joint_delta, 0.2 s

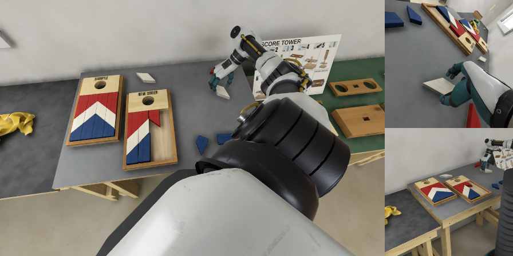R joints 12 60 55 96 -86 -96, 327 -588 37, 0 0 -100, 47 88 0, 55, tips 15 12 124, 24 82 125, 7 82 125, -10 40 66, -21 39 60. Torso joints 422. Base. Head -48 60. Camera 37 -57 667, 33 -37 -87, -74 -67 0

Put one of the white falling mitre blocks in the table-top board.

R519480468476500479494t500506500i499497500m499498500r500500500l500500499 B500500500
